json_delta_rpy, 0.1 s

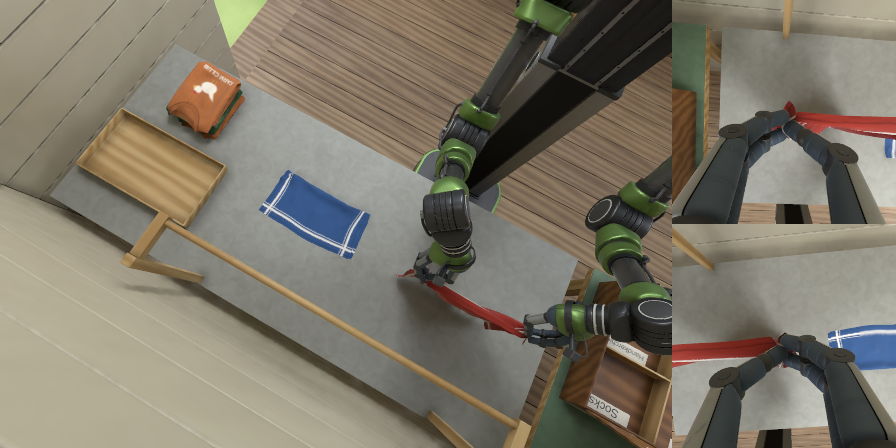R 672 -136 346, 34 -1 -94, 1 -100 1, 0, tips 0 -5 142, 12 5 144, -12 6 145. L 668 140 346, 34 -1 -94, -2 -100 0, 0, tips 0 8 145, 12 -3 146, -12 -3 146. Base. Camera 867 -321 1157, -23 -8 -97, -50 87 5

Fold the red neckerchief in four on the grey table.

{"right": {"position": {"x": 2.0, "y": -1.4, "z": 4.5}, "rotation": {"roll": 0.4, "pitch": 0.0, "yaw": -0.4}}, "left": {"position": {"x": 4.1, "y": -1.0, "z": 3.8}, "rotation": {"roll": 0.0, "pitch": -0.4, "yaw": 0.0}}}
